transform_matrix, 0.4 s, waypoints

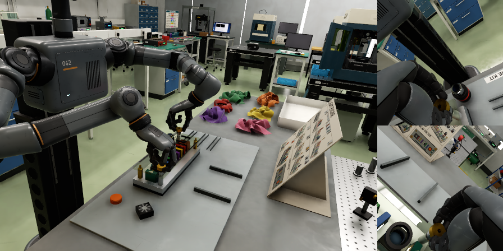R 540 -107 111, 0 0 -100, 98 18 0, 18, tips 17 29 123, 25 65 124, 6 63 124, -13 42 57. L 454 170 110, 0 -1 -100, 97 24 0, 18, tips 18 -29 123, 25 -63 124, 6 -64 124, -13 -42 57. Base. Camera 887 -692 545, -38 83 -40, 89 44 7
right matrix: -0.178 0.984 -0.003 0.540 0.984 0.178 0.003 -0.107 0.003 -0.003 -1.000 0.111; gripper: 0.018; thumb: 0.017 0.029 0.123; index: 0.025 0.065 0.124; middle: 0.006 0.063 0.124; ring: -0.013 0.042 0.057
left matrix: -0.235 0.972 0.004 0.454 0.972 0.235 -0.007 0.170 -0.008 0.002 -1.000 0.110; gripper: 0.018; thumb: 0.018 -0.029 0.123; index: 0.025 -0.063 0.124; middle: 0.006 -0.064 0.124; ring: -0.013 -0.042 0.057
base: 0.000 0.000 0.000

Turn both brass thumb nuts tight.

right matrix: 0.498 0.867 0.000 0.540 0.867 -0.498 -0.004 -0.107 -0.003 0.002 -1.000 0.110; gripper: 0.005; middle: 0.006 0.064 0.124
left matrix: 0.449 0.894 -0.004 0.454 0.894 -0.449 0.003 0.169 0.001 -0.005 -1.000 0.111; gripper: 0.005; thumb: 0.018 -0.028 0.123; index: 0.025 -0.064 0.124; middle: 0.006 -0.065 0.124; ring: -0.014 -0.041 0.057
